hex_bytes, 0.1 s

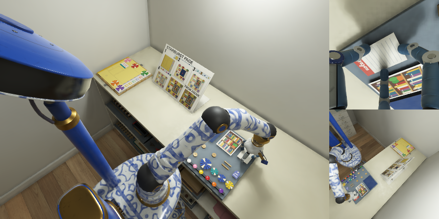R 447 940 418, 0 100 0, -96 0 29, 57, tips 0 -36 146, 31 18 146, -33 19 146. Base. Camera 983, 0 79 62, 100 0 0

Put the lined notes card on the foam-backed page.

7FE8007DC800800800B4B800800800800800800800800800800800800
